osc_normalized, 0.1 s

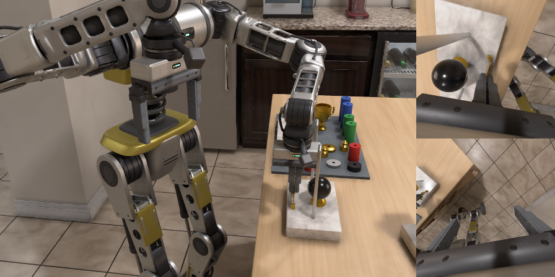R 393 -321 366, 0 0 -100, 0 -100 0, 110. L 444 41 76, -3 6 -100, -87 -49 0, 2. Camera 886 -789 668, -59 68 -44, 76 65 -3

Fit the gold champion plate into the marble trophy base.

[0.000, 0.000, 0.000, 0.000, 0.000, 0.000, -1.00, -0.003, -0.004, -0.006, -0.005, 0.004, -0.004, 1.00]
